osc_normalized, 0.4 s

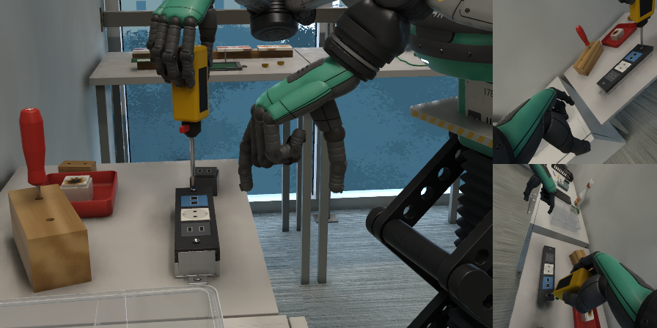R 439 -132 220, 2 1 -100, 67 74 2, 36, tips 18 21 124, 22 72 126, 4 72 126, -14 71 121, -28 67 109. L 423 194 161, 0 -1 -100, -91 40 0, 54, tips 15 0 124, 15 -94 125, 6 -44 74, -10 -40 66, -22 -40 59. Base. Camera 690 822 394, -31 -90 -30, -94 33 -1

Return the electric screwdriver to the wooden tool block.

[-0.007, -0.004, 0.032, -0.005, -0.001, 0.231, 0.59, 0.007, -0.004, 0.002, -0.003, -0.009, -0.005, 0.000, 0.000, 0.000, 0.000, 0.000, 0.000, 0.000, 0.000, 0.000, 0.000, 0.000, 0.000, 0.000, 0.000, 0.000, -0.13, 0.000, 0.000, 0.000, 0.000, 0.000, 0.000, 0.000, 0.000, 0.000, 0.000, 0.000, 0.000, 0.000, 0.000, 0.000, 0.000, 0.000, 0.000]
